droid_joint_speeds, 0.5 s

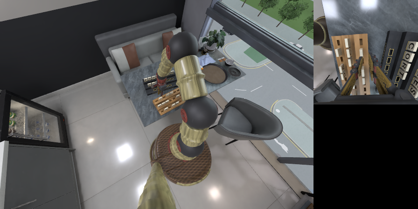R joints 4 21 38 96 0 25 75, 541 -35 131, 0 0 -100, 98 18 0, 19. Torso joints 255. Base. Camera 36 172 1017, 41 -14 -90, -31 -95 0

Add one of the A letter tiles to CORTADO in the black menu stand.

[-0.02, -0.03, 0.03, 0.06, 0.00, -0.06, 0.00, 0.86, 0.000, 0.000, 0.000, 0.000]
